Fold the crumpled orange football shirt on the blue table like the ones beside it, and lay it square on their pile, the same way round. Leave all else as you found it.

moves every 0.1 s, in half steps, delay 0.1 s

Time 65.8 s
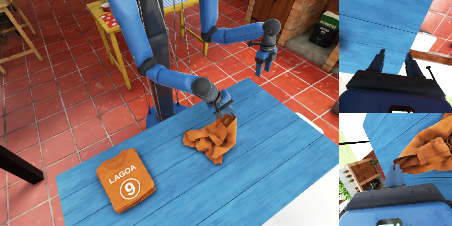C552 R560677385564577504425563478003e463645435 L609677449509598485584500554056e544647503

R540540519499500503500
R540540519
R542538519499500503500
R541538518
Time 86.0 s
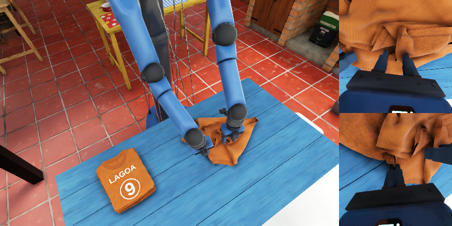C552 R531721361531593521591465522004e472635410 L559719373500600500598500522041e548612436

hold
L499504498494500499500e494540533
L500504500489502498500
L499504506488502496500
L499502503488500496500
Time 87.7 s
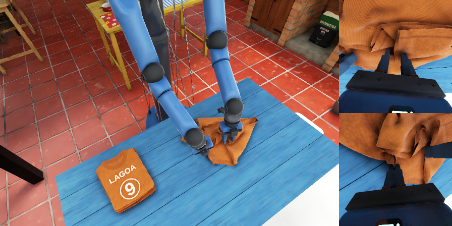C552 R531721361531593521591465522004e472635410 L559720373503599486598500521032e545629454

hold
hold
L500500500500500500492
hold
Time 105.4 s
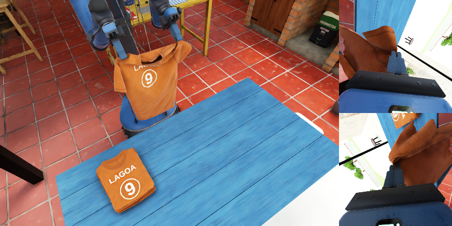C552 R445620415540562433483577561004e390645494 L502626451540562432546422457003e472646546

R507546507507500503500 L510546508508500504500
R507548507506500505500 L510548508507500503500
R510548508506500505500 L510548508507500503500
R512548507508500504500 L510550508506500505500
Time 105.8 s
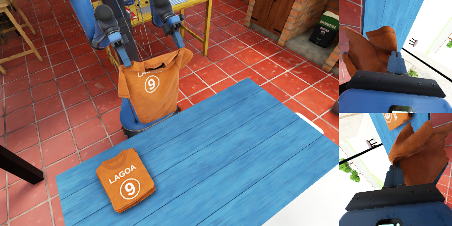C552 R447631417538566436481574565004e387647498 L505636453538566436548426452003e472647552

R512550507507500503500 L512550507506500505500
R512550507505500504500 L512552507507500503500
R512550507506500505500 L512552507507500503500
R512550507508500504500 L513552508508500504500
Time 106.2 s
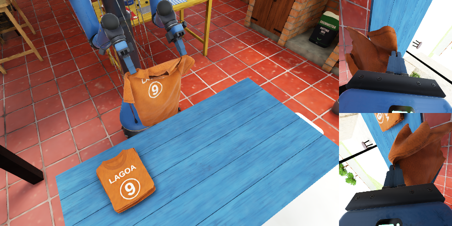C552 R450642418536571439479570569004e385647502 L507648454536571439550430449003e472647556

R512550507507500503500 L513552508508500504500
R513550508507500503500 L513552505507500503500
R513552508508500504500 L513552505507500503500
R513552505506500505500 L513550505505500504500
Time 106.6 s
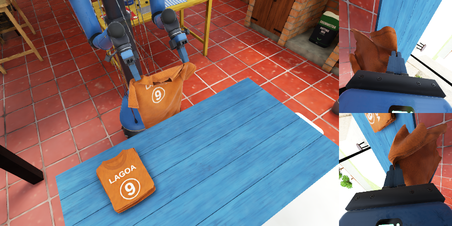C552 R453654420534575443478565572003e384647504 L510659455534575443552435445002e471648559

R512550504505498504500 L512550507505500504500
R512548504507498503500 L513548505508500504500
R511546505508500504500 L512546504508500504500
R512546504508500504500 L511544502507500503500
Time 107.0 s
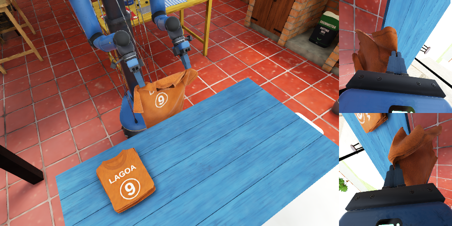C552 R456666421531579448475560576003e384647504 L513672457531579448555440442002e472648560

R511546502505500504500 L511542502507500503500
R511544502505500504500 L511540502505498504500
R510544500507500503500 L511540502505498504500
R512544497506502501500 L512540499
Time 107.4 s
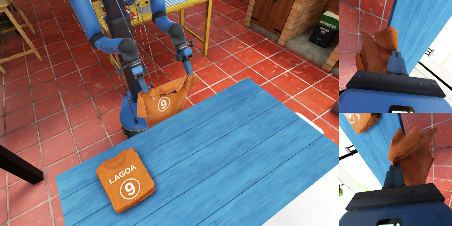C552 R458675421529582451473556578003e385647503 L516680457530582451557443440002e472648560

R514544493504502502500 L514540495504500502500
R518544490 L517540493502498503500
R519546489503500501500 L519538492502498503500
R520544486504502502500 L518536490504498502500
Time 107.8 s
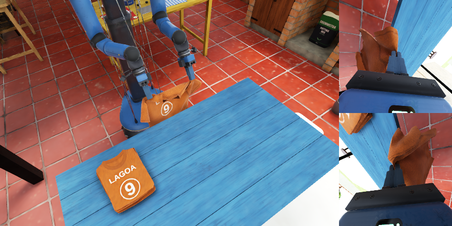C552 R462687419528584453474554580003e388647501 L519690455528584453558446439002e473647557

R520540484504502502500 L517536489504500502500
R519540482503500501500 L517534486502500503500
R518538480504500499500 L519530485502498503500
R518532480506502501500 L519528485504498502500
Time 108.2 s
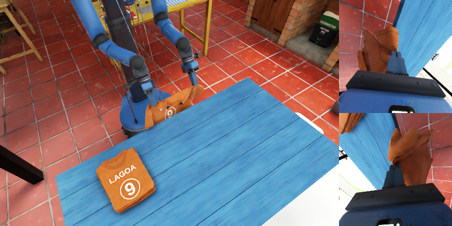C552 R466695415527585455474551582003e392646497 L523697453527585455560449438002e475647553

R516526482 L516522484
R517522479503502501500 L513518484501498502500
R514518478 L512516482
R514514478499502498500 L513512479498498501500
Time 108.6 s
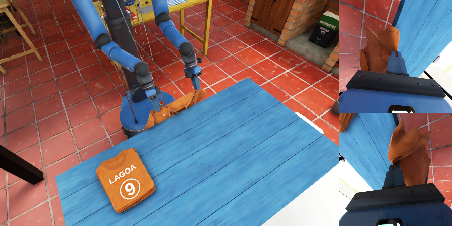C552 R471702410526587457475549584003e398643490 L527703448526586457561451438002e479645546

R514514478 L513510479497498499500
R516514477496500498500 L514510478
R516512477496502498500 L514510478497500499500
R515510475498502497500 L514508478494498499500
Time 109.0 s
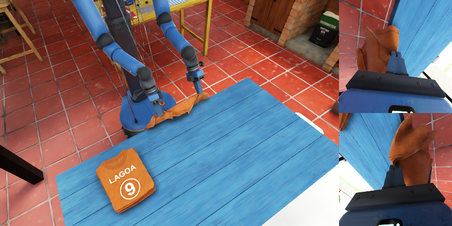C552 R474705405527585455476551583003e401642487 L529705444527586456562450440002e480644543

R515510475 L516508477
R516510474498502497500 L516508477497498499500
R517508476 L516508477497498499500
R516506474498502497500 L517506476496498498500
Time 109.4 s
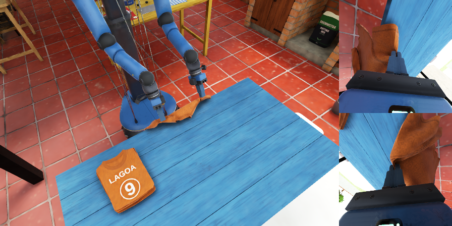C552 R477707400528584454479553582003e405639482 L533707439528584454563448442002e483642538

R518504473 L516504474496498498500
R516504474496502498500 L516502474
R518502473 L518502473497500499500
R516500474498502497500 L517500476496498501500
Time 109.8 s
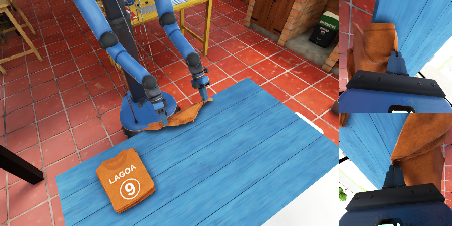C552 R481709394529583452481555582003e410635477 L537709433529583452563446444002e486640532

R510498483 L510498486497498499500
L502498496
hold
hold
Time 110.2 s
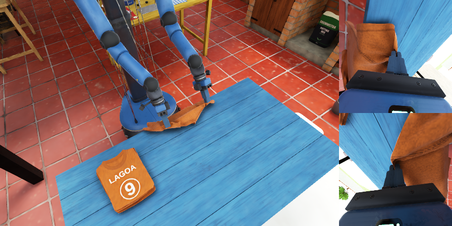C552 R483709391529582451482555581003e414632473 L539709430530582451563445445002e488638528

hold
L500500500
hold
hold
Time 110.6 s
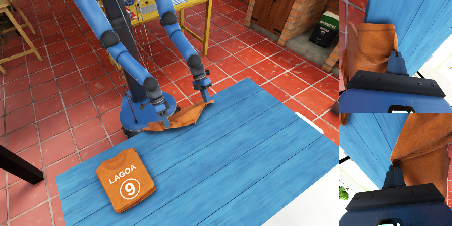C552 R483709391529582451482555581003e413632473 L538709431530582451563445445002e488638528

hold
hold
hold
hold
hold
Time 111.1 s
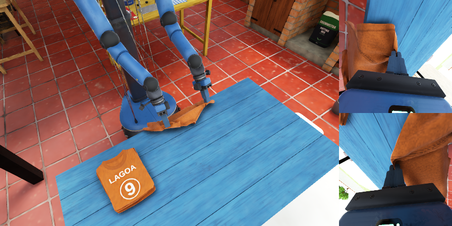C552 R483709391529582451482555581003e413632473 L538709430530582451563445445002e488638528

hold
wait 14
B502500500
B505500500
B508500500
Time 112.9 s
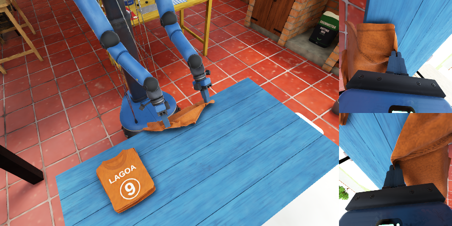C552 R483708391529582451482555581003e414632473 L539708430530582451563445445002e488638528

B512500500
B515500500
B518500500
B521500500
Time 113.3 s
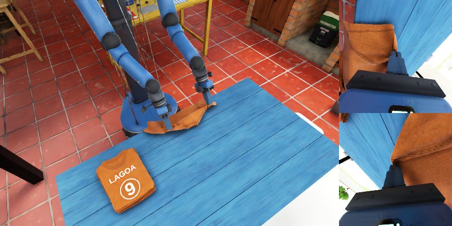C552 R486708386529582451482555581003e416632469 L542708425530582451563445445002e490638524

B523500500
B525500500
B527500500
B530500501
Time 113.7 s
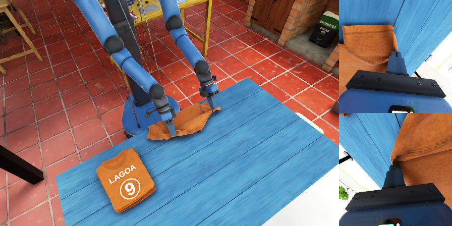C552 R492708377529582451482555581003e421632460 L547708416530582451563445445002e496638515

B531500501
B532500500
B533500500
B534500500
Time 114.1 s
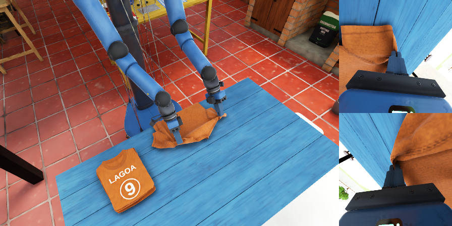C552 R499709365529582451482555581003e429632449 L555709404530582451563445445002e503638504

B534500500
B534500500
B533500501
B533500501
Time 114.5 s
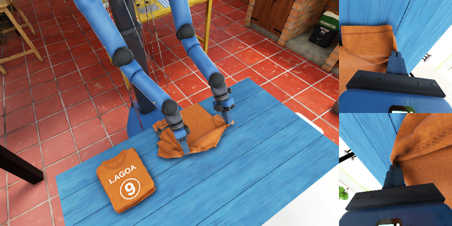C552 R507709352529582451482555581003e436632436 L562709391530582451563445445002e511638491

B532500500
B530500500
B528500500
B526500500
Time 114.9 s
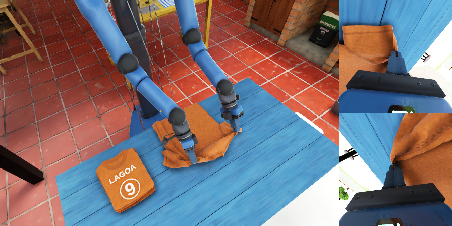C552 R515709340529582451482555581003e444632424 L570709380530582451563445445002e518638479

B525500500
B522500500
B519500500
B516500500
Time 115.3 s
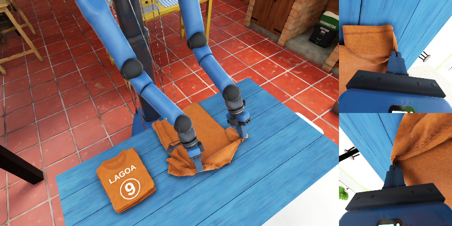C552 R520709330529582451482555581003e451632412 L576709370530582451563445445002e525638468

B513500500
B510500500
B507500500
B504500500
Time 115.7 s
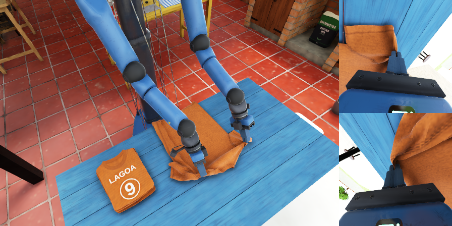C552 R523709326529582451482555581003e453632409 L578709366530582451563445445002e527638464

hold
hold
hold
hold
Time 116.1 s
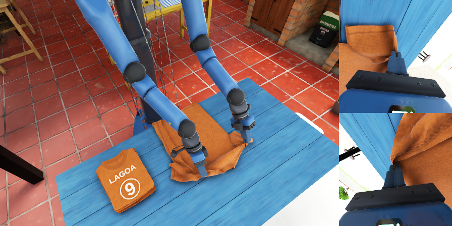C552 R523709326530582451482555581003e453632408 L578709366530582451563445445002e527638463

hold
hold
hold
hold
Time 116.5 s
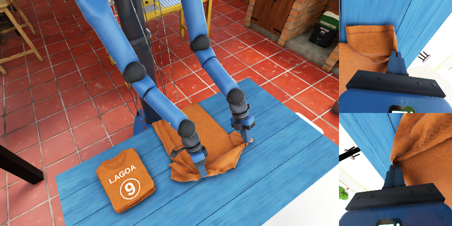C552 R523709326530582451482555581003e453632408 L578709366530582451563445445002e527638463

hold
hold
hold
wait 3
R498498501 L498498501
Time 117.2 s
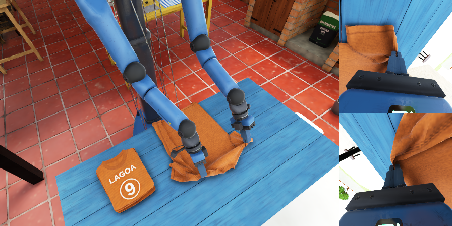C552 R523709326530582451482555581003e453632408 L578709366530582451563445445002e527638463

R496498505 L496498505 B503500500
R493500512 L493500512 B506500500
R493502515 L493500515 B509500500
R491502516 L490502517 B511500500
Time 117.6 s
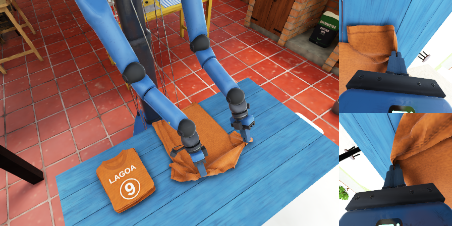C552 R523708326530582451482555581003e453633408 L578708366530582451563445446002e527639464

R487500521 L489502520 B513500500
R486500522 L487500521 B513500500
R487500523 L485500525 B514500500
R485500525 L485500525 B513500500
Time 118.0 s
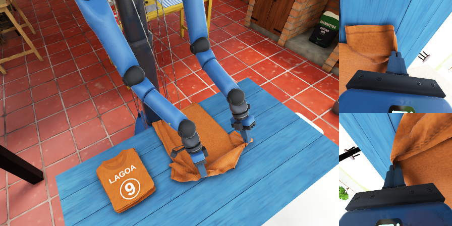C552 R523709326529582451482555581003e451637409 L578709365530582451563445445002e527641464

R486498522 L487498521 B512500500
R488498518 L488498518 B511500500
R491500516 L491498516 B509500500
R495500511 L493500512 B506500500
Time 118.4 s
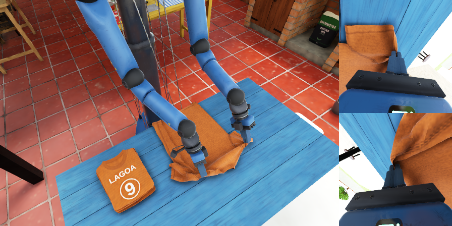C552 R523708326530582451482555581003e450640409 L578708365530582451563445445002e528643465

R496500505 L496500505 B503500500
hold
R498496501 L499498503
L499498503
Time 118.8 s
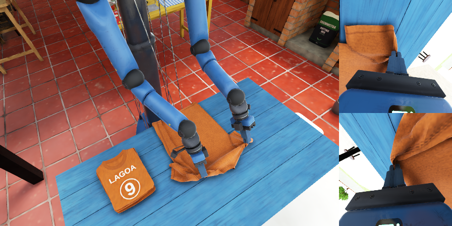C552 R523709326530582451482555581003e450641408 L578709365530582451563445445002e528644465

hold
hold
hold
hold
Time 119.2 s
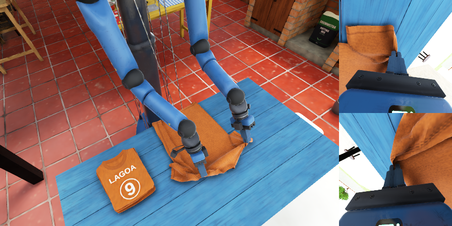C552 R523709326530582451482555581003e450641409 L578709366530582451563445445002e528644465

hold
Re497512502 Le499512503
R500498500e495522503 L500498500e498520504
R498498501e496526505 Le498526504
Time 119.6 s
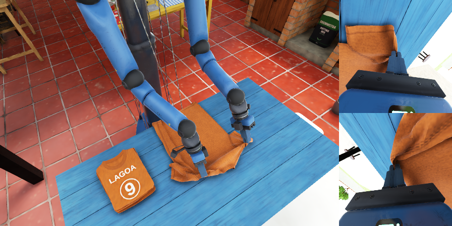C552 R523709326530582451482555581003e450642409 L578709366530582451563445445002e528645465

R500496500e496528505 L500496500e498526504
Re495532503 Le498530504
Re497536502 Le498534504
Re497538502 Le499538503
